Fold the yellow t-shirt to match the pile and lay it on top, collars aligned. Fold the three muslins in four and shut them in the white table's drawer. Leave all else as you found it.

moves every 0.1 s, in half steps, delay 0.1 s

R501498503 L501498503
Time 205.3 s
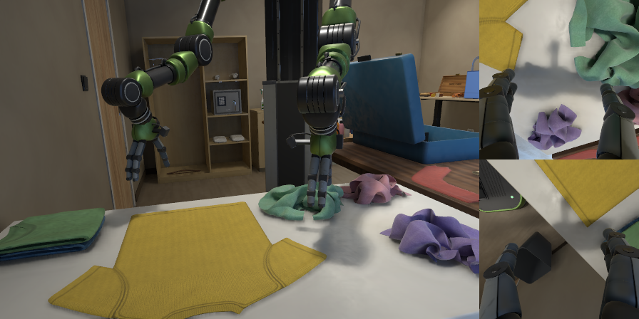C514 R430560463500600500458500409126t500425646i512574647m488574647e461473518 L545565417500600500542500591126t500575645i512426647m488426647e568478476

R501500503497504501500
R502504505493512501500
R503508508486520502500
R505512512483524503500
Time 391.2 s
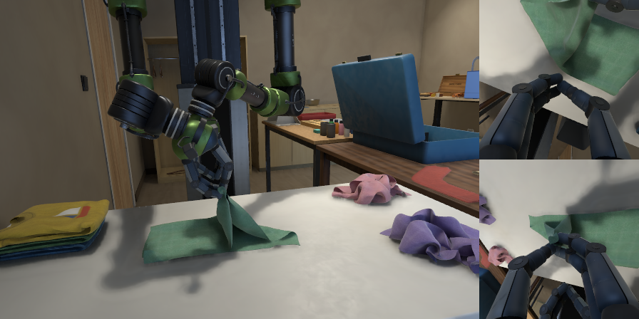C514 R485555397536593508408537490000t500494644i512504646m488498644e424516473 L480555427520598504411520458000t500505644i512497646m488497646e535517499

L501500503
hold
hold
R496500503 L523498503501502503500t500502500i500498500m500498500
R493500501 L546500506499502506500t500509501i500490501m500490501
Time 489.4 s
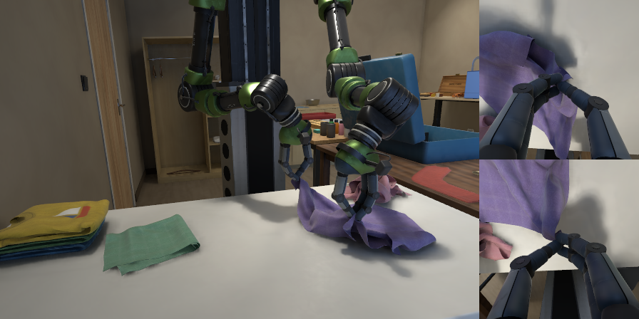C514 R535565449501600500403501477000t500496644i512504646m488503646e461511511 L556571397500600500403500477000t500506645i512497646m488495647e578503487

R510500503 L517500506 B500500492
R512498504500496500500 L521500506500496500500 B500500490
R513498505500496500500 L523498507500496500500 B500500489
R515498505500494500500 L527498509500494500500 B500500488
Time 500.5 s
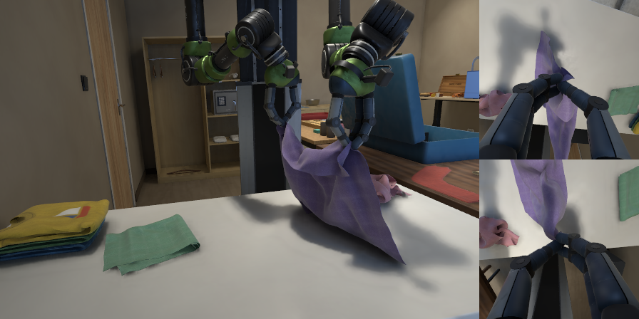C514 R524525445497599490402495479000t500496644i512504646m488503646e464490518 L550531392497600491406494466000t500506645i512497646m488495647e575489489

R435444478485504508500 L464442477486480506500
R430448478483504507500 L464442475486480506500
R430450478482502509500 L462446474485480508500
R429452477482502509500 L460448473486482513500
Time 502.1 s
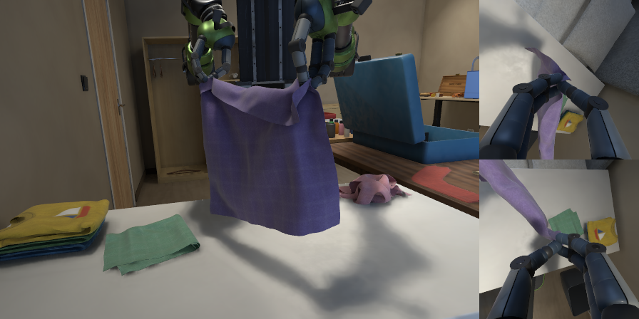C514 R479499427477587456405471491000t500496644i512503646m488503646e465489523 L526502373478591464433459438000t500505645i512496646m488495647e571488483

hold
hold
hold
hold
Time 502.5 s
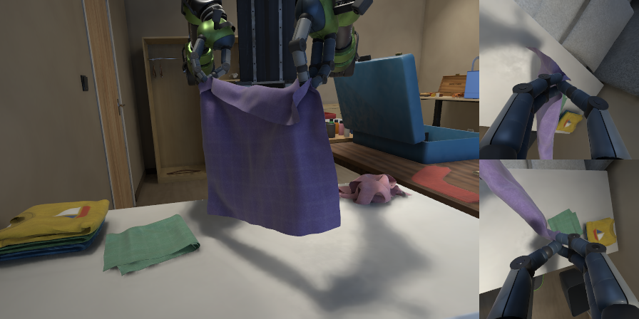C514 R479498427477587456405470491000t500496644i512503646m488503646e465489523 L526502373478590463434458438000t500505645i512496646m488495647e571488484

hold
hold
hold
L500498504
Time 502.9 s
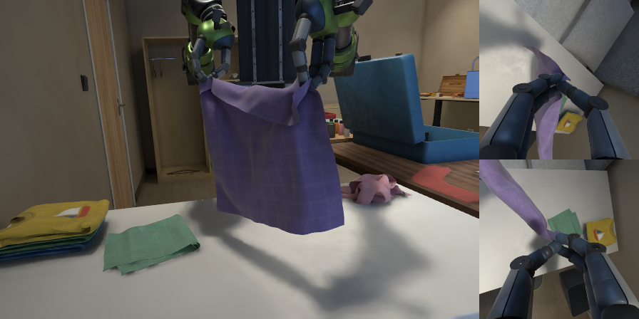C514 R479499427477587456405470491000t500496644i512503646m488503646e465489523 L526502373478590464434458438000t500505645i512496646m488495647e571488484

hold
hold
hold
hold
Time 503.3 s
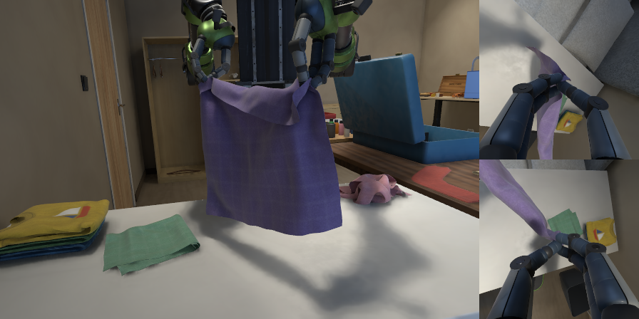C514 R479499427477587456405470491000t500496644i512503646m488503646e465489523 L526502374478590464434458438000t500505645i512496646m488495647e571488484

hold
hold
hold
hold
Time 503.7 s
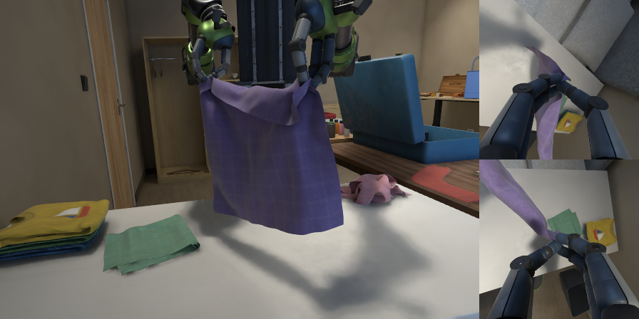C514 R479499427477587456405470491000t500496644i512503646m488503646e465489523 L526502374478590464434458438000t500505645i512497646m488495647e571488484

hold
hold
hold
hold
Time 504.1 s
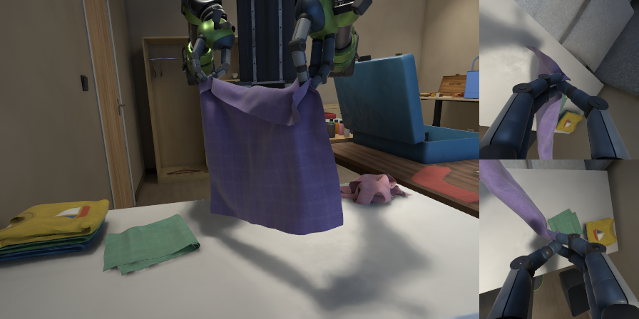C514 R479499427477587456405470491000t500496644i512503646m488503646e465489523 L526502374478590464434458438000t500505645i512497646m488495647e571488484

hold
hold
hold
hold
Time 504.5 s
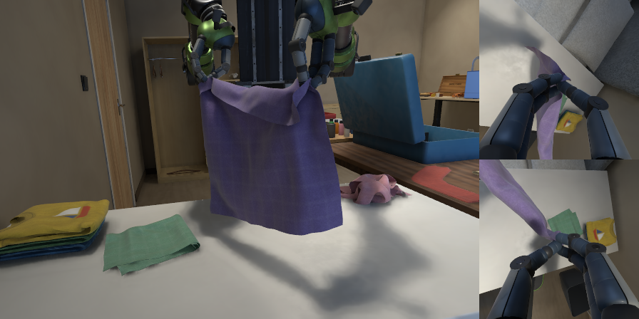C514 R479499427477587456405470491000t500496644i512503646m488503646e465489523 L526502374478590464434458438000t500505645i512497646m488495647e571488484

hold
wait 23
R498506504 L501514498
R497512505497500501500 L502530496
R495518506 L505542496
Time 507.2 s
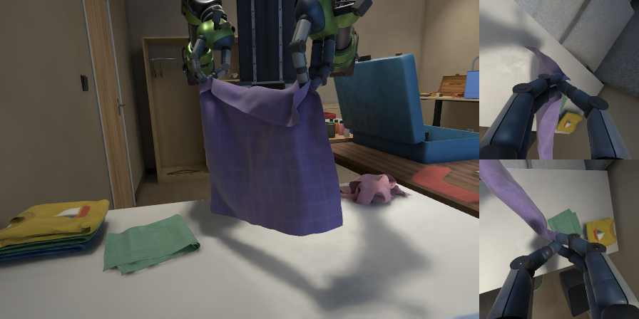C514 R479499427477587456405470491000t500496644i512503646m488503646e465489524 L526504373478590464434459438000t500505645i512497646m488495647e571488484

R494518508497502501500 L505544496500498500500
R494518508 L505544494
R494518508498500499500 L504540493
R495512504 L503528495
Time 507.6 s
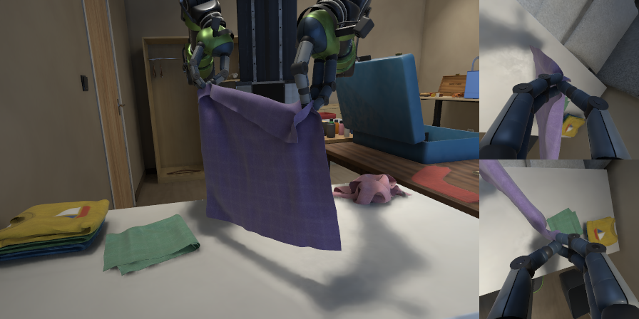C514 R478503428476586455405469492000t500496644i512503646m488503646e464489527 L526512372478591464434459437000t500505645i512497646m488495647e571488485

R498506504498500499500
hold
L501498503
hold
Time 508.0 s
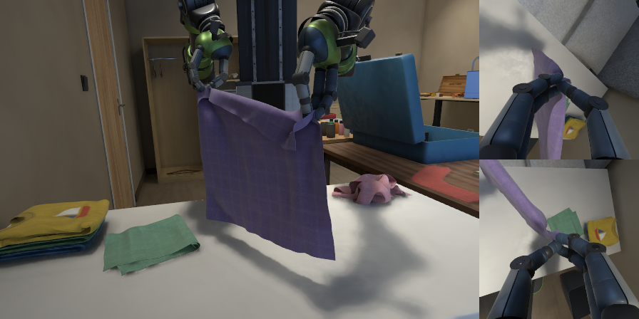C514 R478504428477586455405470492000t500496644i512503646m488503646e464488529 L527515371478591464434459437000t500505645i512497646m488495647e571488485

hold
hold
hold
hold
hold
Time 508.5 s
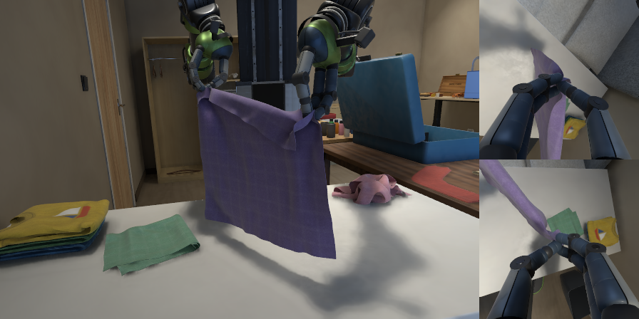C514 R478504428477586454405470492000t500496644i512503646m488503646e464488529 L527514371478590464434459437000t500505645i512497646m488495647e571488485

hold
hold
hold
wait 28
R497516501 L498516499
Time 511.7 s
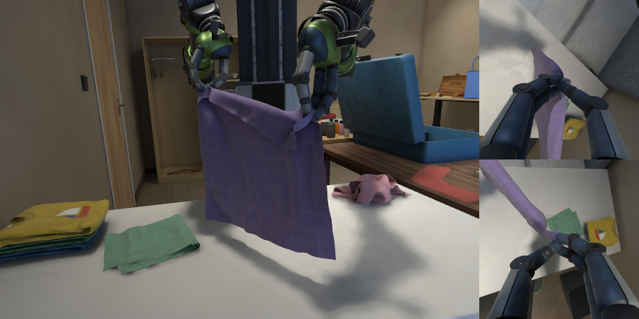C514 R478504428477586454405470492000t500496644i512503646m488503646e464488529 L527514371478590464434459437000t500505645i512497646m488495647e571488485

R496534500 L496534498
R497548501 L499546502501502498500
R504550506500498500500 L505548507
R518550518 L518548518501500498500
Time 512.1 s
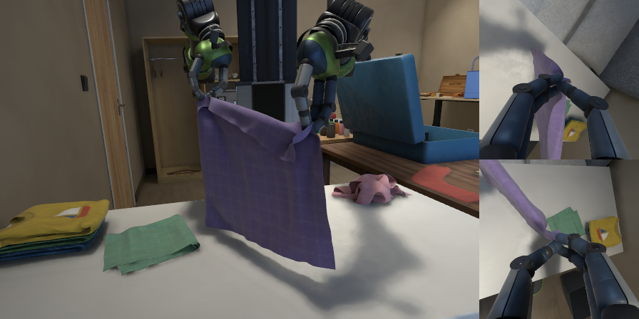C514 R477510428477586455405470492000t500496644i512503646m488503646e464488531 L526520371478591464433459437000t500505645i512497646m488495647e571488485

R530548529501498498500 L531546527501498498500
R540542536502500496500 L540544536502498496500
R543538540505498494500 L543538540505500494500
R546534542506498492500 L546536542508500493500
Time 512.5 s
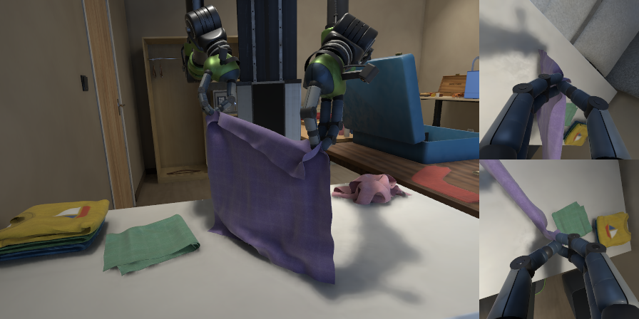C514 R482518433478587455405471491000t500496644i512503646m488503646e462487537 L532529376480591465433461437000t500505645i512497646m488495647e573489490

R548532542507498490500 L548532542509498491500
R551530546507498490500 L552530544512498490500
R552528547507496490500 L553528545513498488500
R553528550510496489500 L554528548513498488500
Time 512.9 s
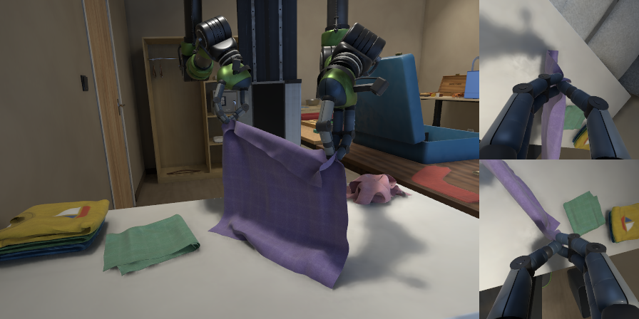C514 R491524440483590459404476488000t500496644i512503646m488503646e457485541 L541535383485594471432469434000t500505645i512497646m488495647e575490496

R553528550510496489500 L554528548510498489500
R554526548509494491500 L554526548510498489500
R554526548510490494500 L554524548512498490500
R552524547510490494500 L552524547511498492500
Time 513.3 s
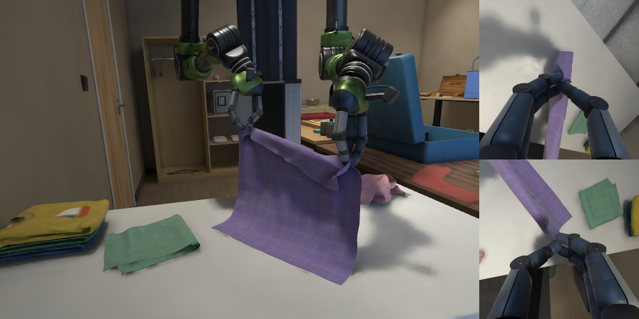C514 R501530449489593464403482484000t500496644i512503646m488503646e452484543 L550540392492597477431477431000t500505645i512497646m488495647e576490502

R551524546510490494500 L552524544511498492500
R547524544510490494500 L546526542509500491500
R544526541509490496500 L543526540509500491500
R540528536508488497500 L540530536508500493500
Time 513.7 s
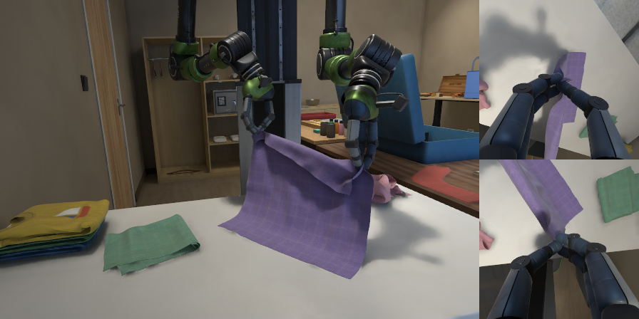C514 R510534457494595469404487477000t500496644i512503646m488503646e448484541 L559545399496598483430485430000t500505645i512497646m488495647e576490507

R536532532509486500500 L537530533506498496500
R533534528509486500500 L533534528505500498500
R528534525506488501500 L528534525504500500500
R518522518504492500500 L519522516503500499500
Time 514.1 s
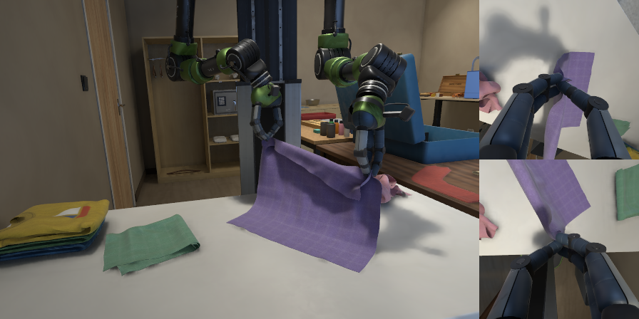C514 R517540462496596474406488469000t500496644i512503646m488503646e447485538 L566551405498599487430490429000t500505645i512497646m488495647e575489511

R509510509 L509510509
hold
hold
hold
hold
